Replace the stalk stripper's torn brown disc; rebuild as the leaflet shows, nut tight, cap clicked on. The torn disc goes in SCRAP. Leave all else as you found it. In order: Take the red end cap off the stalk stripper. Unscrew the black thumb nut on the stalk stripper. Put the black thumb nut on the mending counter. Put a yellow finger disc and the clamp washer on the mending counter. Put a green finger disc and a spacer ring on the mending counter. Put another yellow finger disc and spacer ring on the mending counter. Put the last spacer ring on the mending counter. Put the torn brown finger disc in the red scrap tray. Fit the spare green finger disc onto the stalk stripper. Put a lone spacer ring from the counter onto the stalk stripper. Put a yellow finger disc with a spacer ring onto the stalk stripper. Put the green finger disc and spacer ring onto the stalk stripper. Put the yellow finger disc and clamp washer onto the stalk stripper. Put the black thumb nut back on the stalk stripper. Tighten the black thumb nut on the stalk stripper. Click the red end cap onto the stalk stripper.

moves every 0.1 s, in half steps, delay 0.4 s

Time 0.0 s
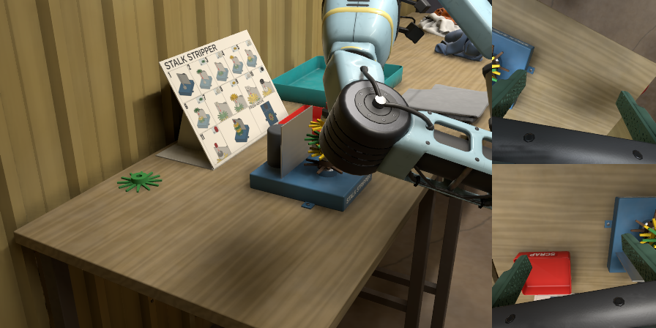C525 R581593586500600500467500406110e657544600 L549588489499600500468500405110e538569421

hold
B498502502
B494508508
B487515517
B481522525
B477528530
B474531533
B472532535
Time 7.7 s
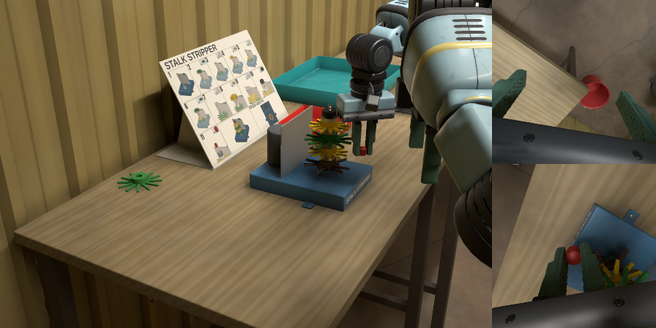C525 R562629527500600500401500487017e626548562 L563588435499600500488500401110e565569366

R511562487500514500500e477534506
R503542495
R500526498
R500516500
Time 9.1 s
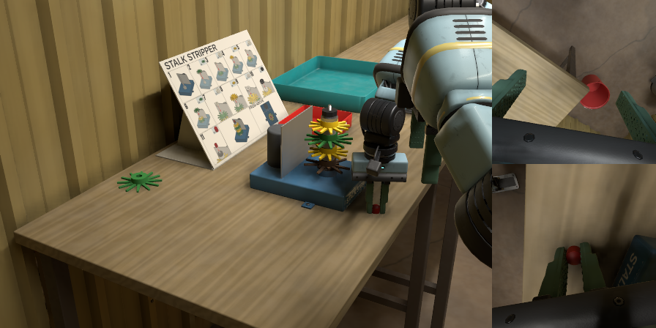C525 R568657518501600499401501512017e615560562 L563588435499600500488500401110e565569366

R500486500
R500472500500502500510
R499446502500508500500
R495420505500518500505
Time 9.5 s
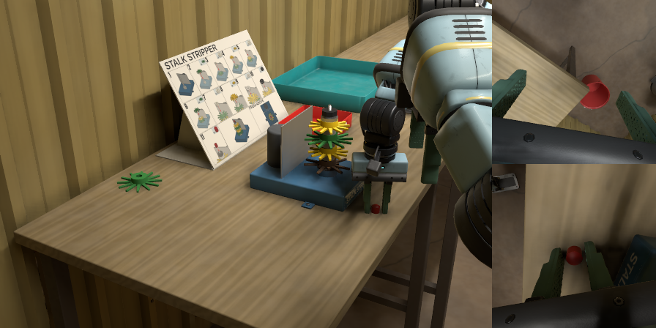C525 R568657518501600499401501513027e615560562 L563588435499600500488500401110e565569366

R492404510500526500500
R487400514500532500504
R483404521500534500500
R480408526502536500505
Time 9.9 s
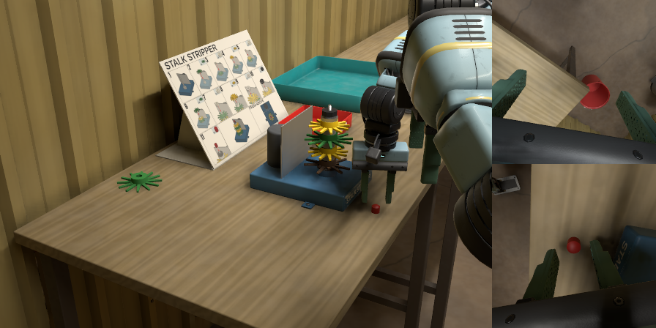C525 R568648519500600499401501517044e618557563 L563588435499600500488500401110e565569366

R475416531502536500500
R470420536500536500500e511482493
R466426546500536500500e504488493
R460430553500536500500e495488489
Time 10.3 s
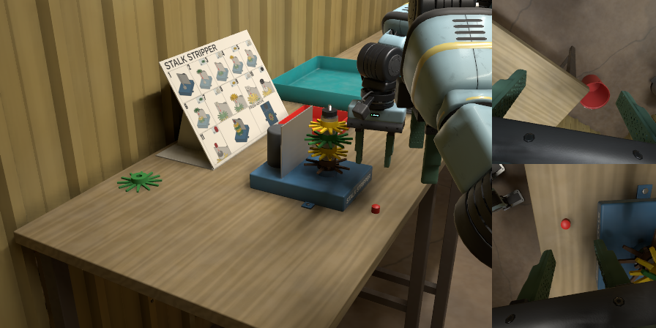C525 R565627523500600499408500540053e626550563 L563588435499600500488500401110e565569366

R452440564502536500500
R448452571502534500500
R450480566502526500500
R456504556502520500500
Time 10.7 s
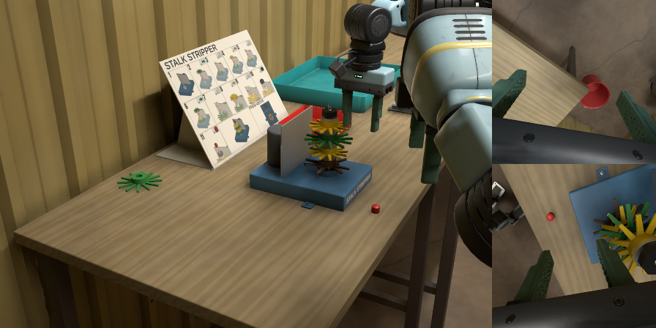C525 R558610531500600499422500563053e629545561 L563589435499600500488500401110e565569366

R475530533
R491544513500504500500
R500542502
R500530500
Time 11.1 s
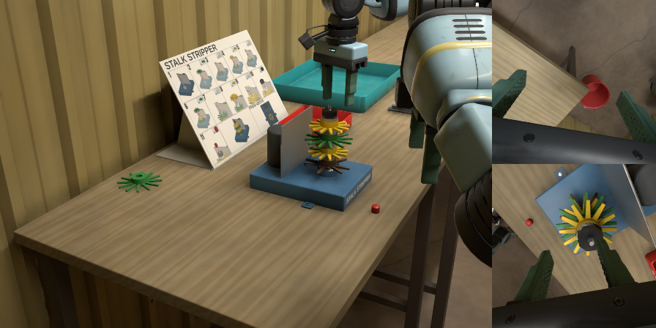C525 R548602545500600500438500579053e625544558 L563588435499600500488500401110e565569366

R500516500
hold
hold
R500500500500500500460
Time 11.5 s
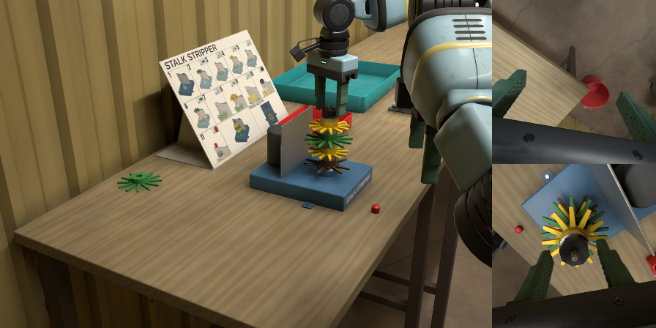C525 R545610548501600500441501581053e621547558 L563588435499600500488500401110e565569366

R500500500500500500460
R500500500500500500460
R500500500500500500462
hold
hold
